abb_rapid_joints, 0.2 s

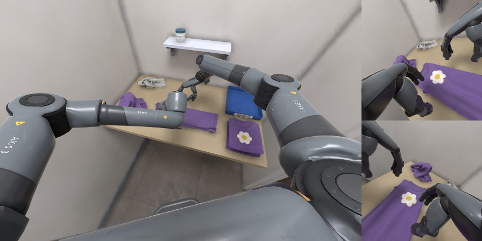R joints 71 45 -71 54 123 -61 -48, 681 -173 117, -18 10 -98, 46 89 1, 60, tips 17 9 123, 27 85 125, 6 85 124, -16 85 121. L joints 81 29 -93 103 44 -85 133, 562 -60 129, 8 -15 -99, -86 -51 0, 60, tips 17 -9 123, 27 -85 125, 6 -85 125, -16 -85 121. Torso joints 683. Base. Head -12 52. Camera 124 -16 631, 60 -13 -79, -21 -98 0
T_ROB_R: MoveAbsJ [70.9,44.7,-71.4,54.0,122.8,-61.4,-48.3], vmax, fine, tool0;
T_ROB_R: g_MoveTo 59.8;
T_ROB_R: Set_thumb [16.8,8.6,123.4];
T_ROB_R: Set_index [27.0,84.7,124.7];
T_ROB_R: Set_middle [5.6,85.1,124.4];
T_ROB_R: Set_ring [-16.0,85.1,121.0];
T_ROB_L: MoveAbsJ [80.9,29.3,-93.1,102.8,44.2,-85.3,132.8], vmax, fine, tool0;
T_ROB_L: g_MoveTo 59.8;
T_ROB_L: Set_thumb [16.8,-8.5,123.3];
T_ROB_L: Set_index [27.0,-84.8,124.5];
T_ROB_L: Set_middle [5.6,-84.9,124.5];
T_ROB_L: Set_ring [-16.0,-85.0,121.1];
Set_torso [682.9];
Set_base [0.0,0.0,0.0];
Set_head [-11.9,52.0];

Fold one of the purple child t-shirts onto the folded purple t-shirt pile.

T_ROB_R: MoveAbsJ [70.6,43.8,-71.1,52.7,122.6,-61.6,-49.0], vmax, fine, tool0;
T_ROB_R: Set_thumb [16.9,8.3,123.4];
T_ROB_R: Set_index [27.2,84.9,124.7];
T_ROB_R: Set_middle [5.6,85.4,124.4];
T_ROB_R: Set_ring [-16.2,85.3,121.0];
T_ROB_L: MoveAbsJ [80.2,22.9,-92.1,97.4,45.7,-90.9,139.0], vmax, fine, tool0;
T_ROB_L: Set_thumb [16.9,-8.3,123.3];
T_ROB_L: Set_index [27.2,-85.0,124.5];
T_ROB_L: Set_middle [5.6,-85.1,124.6];
T_ROB_L: Set_ring [-16.2,-85.5,121.1];
Set_head [-12.1,52.0];
